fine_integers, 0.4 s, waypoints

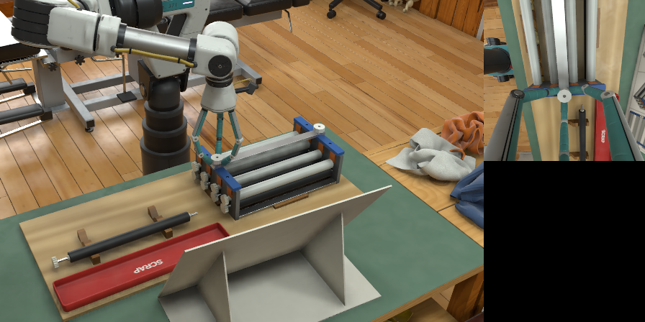R 502 -92 126, 0 0 -100, 83 -56 0, 22, tips 0 -17 199, 15 8 199, -16 9 200. Base. Camera 1524 -677 958, -69 44 -58, 51 86 4
50195,-9213,12625,-27701,-14797,15,2219,0,-1700,19898,1469,837,19942,-1632,888,19958,0,0,0

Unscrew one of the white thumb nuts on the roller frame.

50115,-9367,12696,-17382,-26177,62,784,0,157,19270,-1022,-384,18843,914,-679,18857,-5,-41,-1
